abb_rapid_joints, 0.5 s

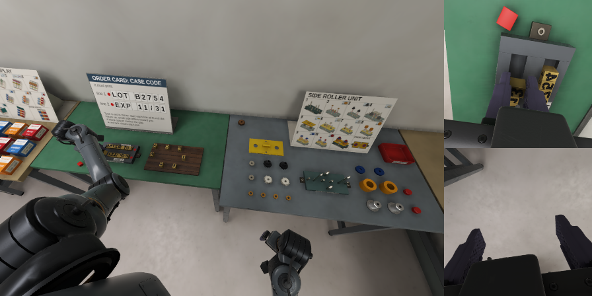R joints -1 10 -36 114 24 -108 13, 350 -100 922, 0 0 -100, 0 -100 0, 94. L joints 8 30 80 68 35 -94 9, 111 805 923, 10 7 -99, 81 58 12, 21. Torso joints 548. Base. Head 42 59. Camera 211 46 1666, 39 35 -85, 67 -74 0
T_ROB_R: MoveAbsJ [-1.5,10.3,-35.8,114.3,24.2,-108.5,13.3], vmax, fine, tool0;
T_ROB_R: g_MoveTo 94.0;
T_ROB_L: MoveAbsJ [7.7,29.7,79.9,67.6,35.2,-94.1,9.3], vmax, fine, tool0;
T_ROB_L: g_MoveTo 20.9;
Set_torso [548.0];
Set_base [0.0,0.0,0.0];
Set_head [42.0,58.5];

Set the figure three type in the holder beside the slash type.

T_ROB_L: MoveAbsJ [8.8,29.4,80.8,65.6,34.5,-91.6,9.0], vmax, fine, tool0;
T_ROB_L: g_MoveTo 0.0;
Set_base [-0.1,-0.1,0.0];
Set_head [41.9,58.5];
